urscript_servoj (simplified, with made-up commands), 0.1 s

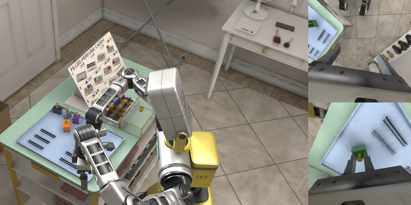R joints 80 58 -90 118 -99 85 -53, 380 -227 823, 0 0 -100, 92 40 -1, 23. L joints 135 36 -104 100 -53 98 -118, 380 136 1107, 0 0 -100, 0 100 0, 110. Torso joints 337. Base. Camera 297 901 2207, -11 -72 -69, -99 4 12
right: servoj([1.3917, 1.0160, -1.5700, 2.0573, -1.7236, 1.4867, -0.9299])
right: rq_move(202)
left: servoj([2.3499, 0.6207, -1.8069, 1.7375, -0.9180, 1.7036, -2.0553])
left: rq_move(0)
set_torso([0.337])
set_base([0.000, 0.000, 0.0000])

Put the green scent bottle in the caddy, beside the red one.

right: rq_move(255)
set_base([0.000, 0.000, 0.0001])
